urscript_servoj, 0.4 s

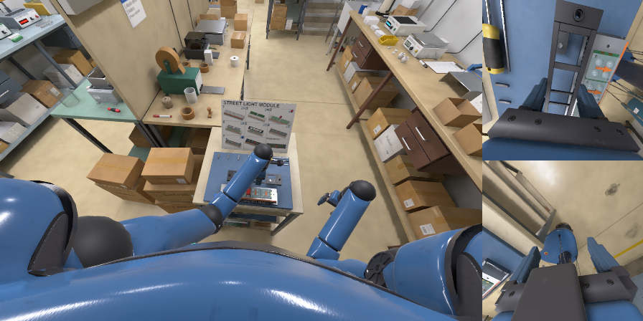R joints 33 -4 117 0 -113 0, 345 -387 99, 0 0 -100, -54 -84 0, 94. L joints -34 20 86 0 -105 123, 477 -48 97, 1 -1 -100, -100 1 -1, 57. Torso joints 833. Base. Camera 99 6 845, 53 5 -84, 9 -100 0
servoj([0.5730, -0.0783, 2.0490, 0.0007, -1.9710, -0.0056]) # right
rq_move(0) # right
servoj([-0.5860, 0.3472, 1.5035, -0.0009, -1.8390, 2.1466]) # left
rq_move(100) # left
set_torso([0.833])
set_base([0.000, 0.000, 0.0000])

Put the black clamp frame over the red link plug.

servoj([0.5728, -0.0772, 2.0468, 0.0003, -1.9698, -0.0055]) # right
servoj([-0.6032, 0.2130, 1.6947, -0.0020, -1.9095, 2.1723]) # left
rq_move(131) # left
